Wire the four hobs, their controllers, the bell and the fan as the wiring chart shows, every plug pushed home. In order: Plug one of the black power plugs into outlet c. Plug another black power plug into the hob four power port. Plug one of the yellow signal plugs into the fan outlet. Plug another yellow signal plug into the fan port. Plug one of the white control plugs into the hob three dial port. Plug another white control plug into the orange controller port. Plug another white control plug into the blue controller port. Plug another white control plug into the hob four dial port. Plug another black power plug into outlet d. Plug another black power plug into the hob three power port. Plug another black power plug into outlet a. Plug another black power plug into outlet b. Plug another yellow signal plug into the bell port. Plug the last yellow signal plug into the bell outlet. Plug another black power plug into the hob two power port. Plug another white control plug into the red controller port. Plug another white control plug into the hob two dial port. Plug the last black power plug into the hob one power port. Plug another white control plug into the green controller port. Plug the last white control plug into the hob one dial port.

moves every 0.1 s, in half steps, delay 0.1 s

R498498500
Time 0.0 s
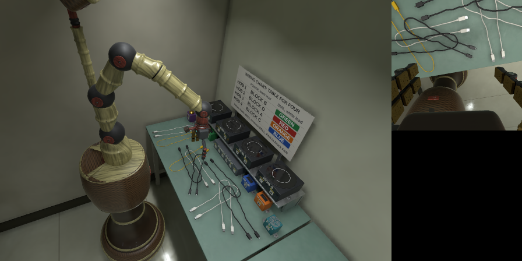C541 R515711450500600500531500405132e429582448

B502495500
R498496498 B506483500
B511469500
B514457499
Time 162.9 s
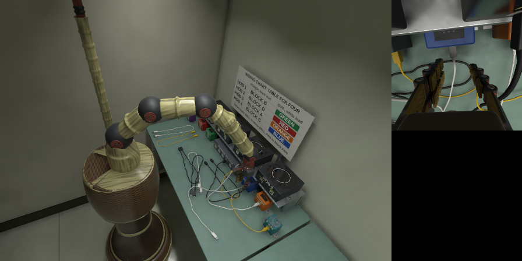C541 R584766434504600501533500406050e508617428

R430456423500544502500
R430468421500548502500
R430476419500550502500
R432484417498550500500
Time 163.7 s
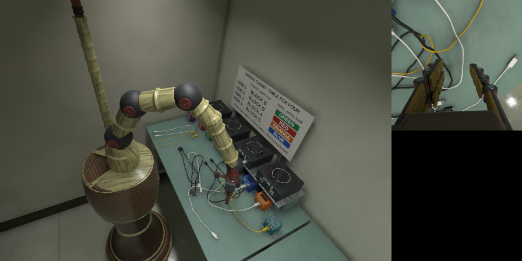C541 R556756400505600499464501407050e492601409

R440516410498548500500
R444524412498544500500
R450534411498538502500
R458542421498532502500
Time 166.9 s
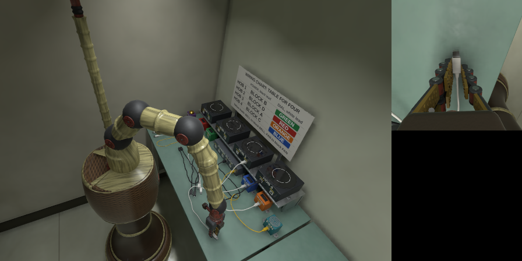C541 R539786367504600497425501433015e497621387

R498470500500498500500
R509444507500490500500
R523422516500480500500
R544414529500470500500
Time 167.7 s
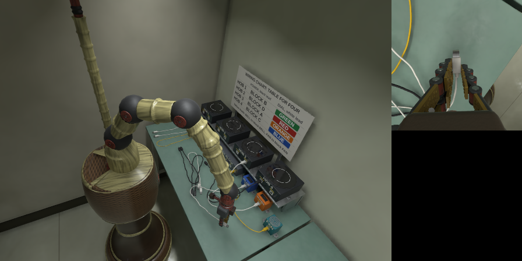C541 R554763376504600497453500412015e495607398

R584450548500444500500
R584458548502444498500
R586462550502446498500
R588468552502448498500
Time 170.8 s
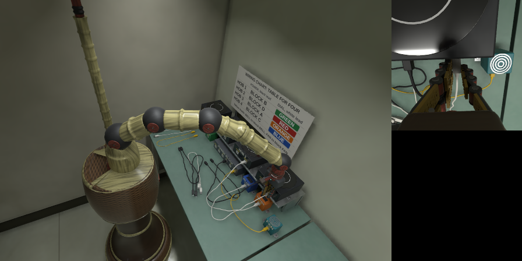C541 R614748408505600502545499411015e518630415

hold
R509494507
R519494511
R517494513
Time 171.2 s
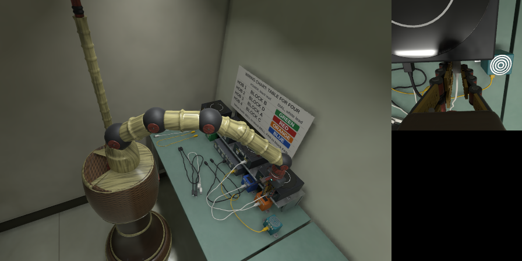C541 R615748408504600502545500411015e518631415

R513494509
hold
hold
R500494502
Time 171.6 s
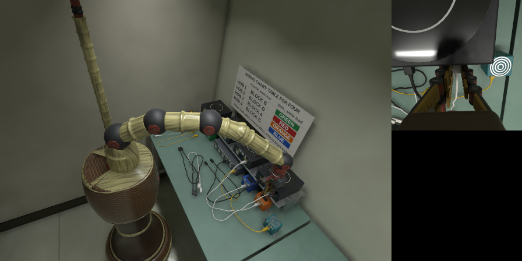C541 R616748409504600501545500411015e519633416

R492494499
hold
R492494501
R492494501
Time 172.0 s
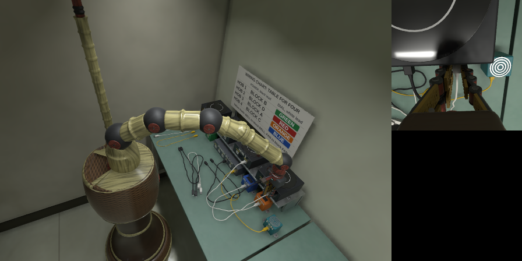C541 R616748409505600502545499411015e518631415

hold
R492494501500500500535
hold
hold
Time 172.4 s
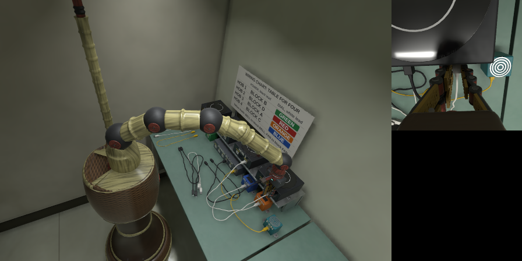C541 R616748409506600502545499411015e518630415

hold
hold
hold
hold
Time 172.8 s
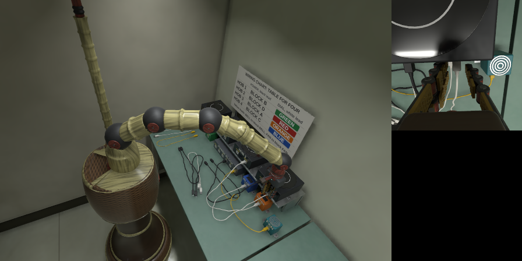C541 R615748408505600502545499411037e517630415

hold
R496492500
R494480500
R492466501500504500500
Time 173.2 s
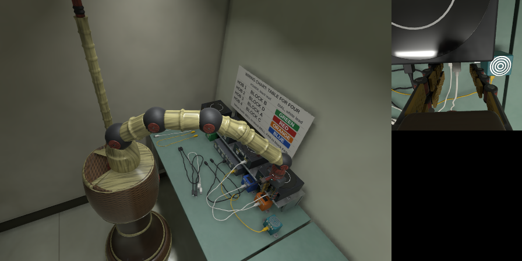C541 R615748408505600502545499411050e518630415

R476460508500510500500
R455464515500516500500
R427474521500528500500
R408484526500538502500
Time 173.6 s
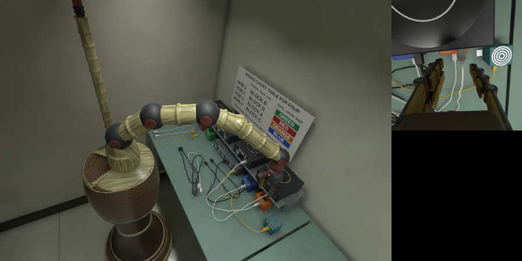C541 R607741411506600501533499406050e511617417

R398494527500546502500
R400502527500552502500
R402508527502556502500
R405512525502558504500
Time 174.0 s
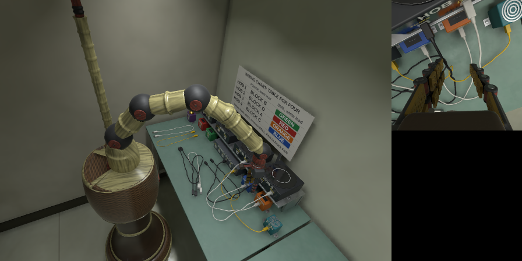C541 R586741416506600499497500400050e501604420

R407514523500558504500
R407518523500560504500
R409520522502562502500
R409520520502562502500
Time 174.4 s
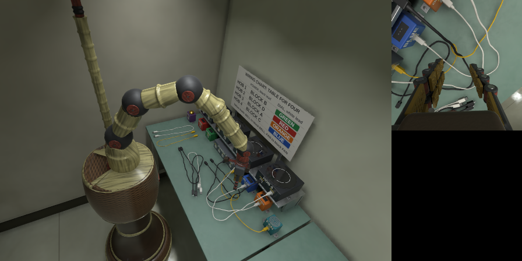C541 R567746421504600498454500411050e493598423

R409522520502562502500
R411526520502560502500
R411530520502560502500
R411532518500560502500
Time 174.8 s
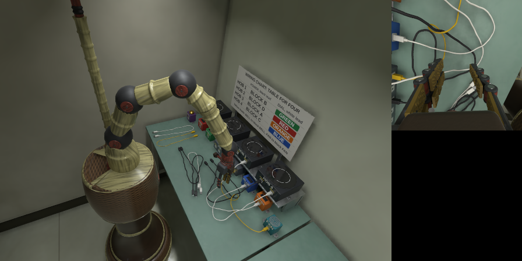C541 R548752425503600498420501441050e487595425

R409536518500558502500
R409538518502556502500
R409544516502550502500
R413546514502544500500
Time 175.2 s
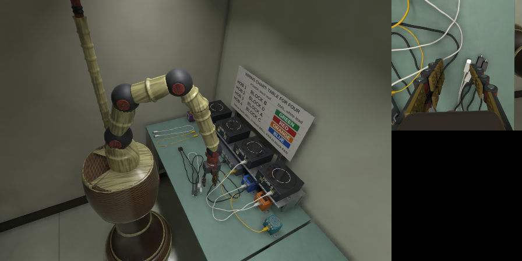C541 R531759429501600497404500474050e485595427

R425548513502536500500
R443542510502528500500
R464536505500518500500
R480528501500510500500
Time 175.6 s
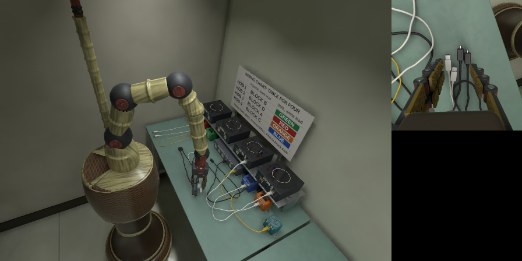C541 R517770431500600498400500499050e486601430

R492514501
hold
hold
hold
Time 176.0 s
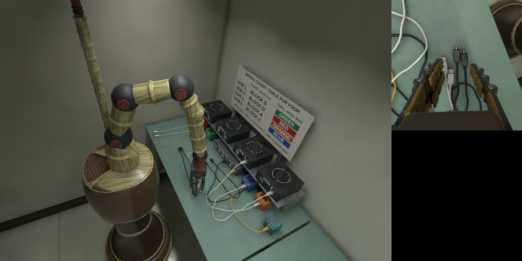C541 R516772431500600498400500501050e487602430

hold
hold
R500498498
hold
hold
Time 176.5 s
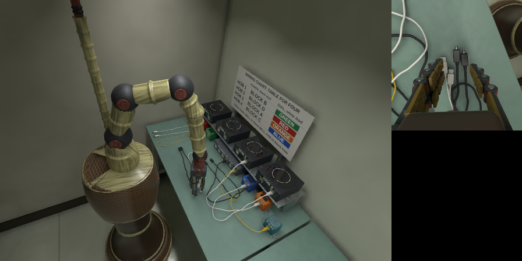C541 R516772431500600498400500501050e487602430

hold
R500500504499500492500
R503504510501500484500
R503504514501500482500
R503504514501500482500
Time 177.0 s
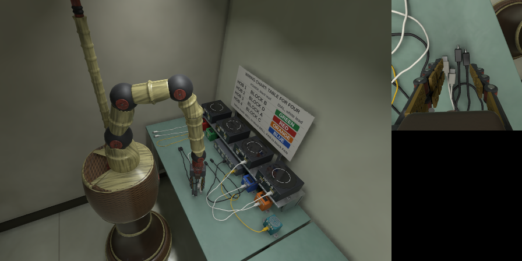C541 R517774432507600498400507501050e482604431

R503504514501500480500
R501504512503500480500
R501506512503500482500
R503508510501500484500
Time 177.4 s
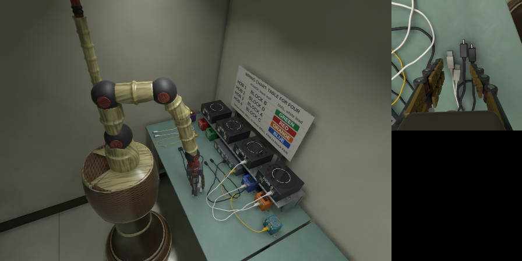C541 R517775435519598499402519501050e467609431

R505508508501500488500e452532501
R500506504501500492500e492512503
hold
hold
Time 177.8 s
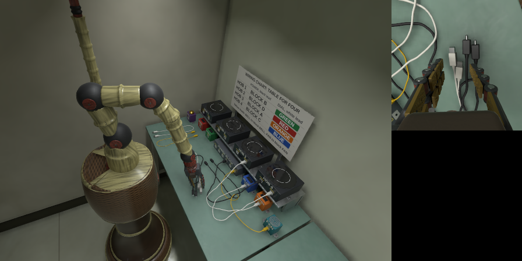C541 R518777437528596500404528501050e457615431

hold
hold
hold
R504512504500502504500
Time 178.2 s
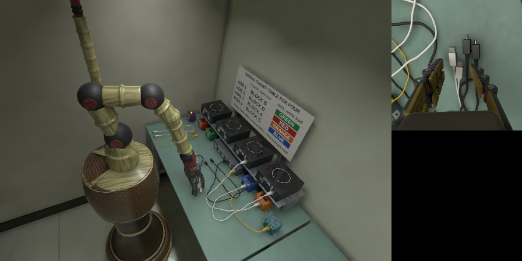C541 R518777437528596500404528501050e457615431

R509526507501502508500
R507532508
R500526502
R486512499
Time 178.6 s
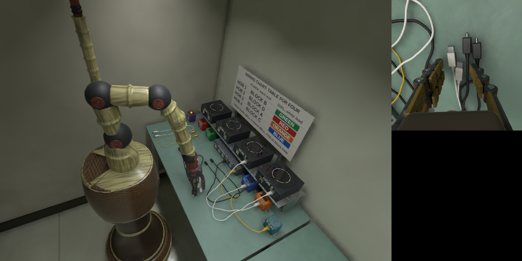C541 R520783439524597499403524502050e464619432

R476498498
R470496498500500500500
R470498498
R476498500500500502500
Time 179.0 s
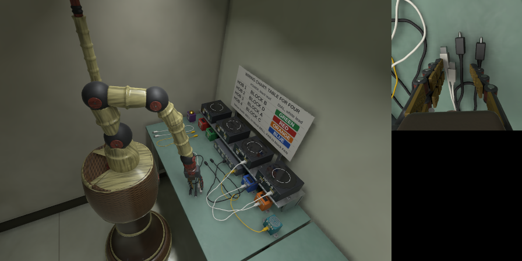C541 R516784438524597499403524502050e461619432

R482492499
R490478499
R498464498
R503470492500500504500
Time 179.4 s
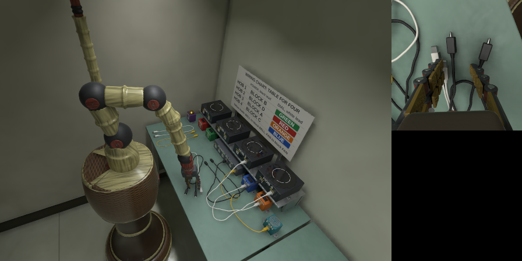C541 R512781439524597500403524502050e458615432

R505484486501500510500
R507494483499500516500
R509496483499498516500
R507496481499498516500
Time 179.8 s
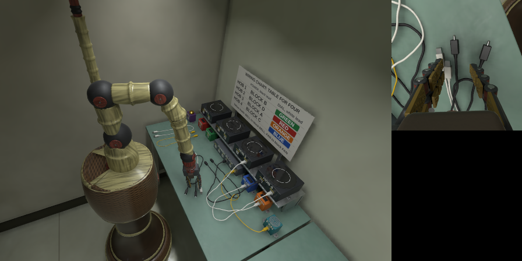C541 R514778436516599499401516501050e475608432

R505492484499500514500
R505490484499500514500
R503494486501500512500
R501498488501500512500
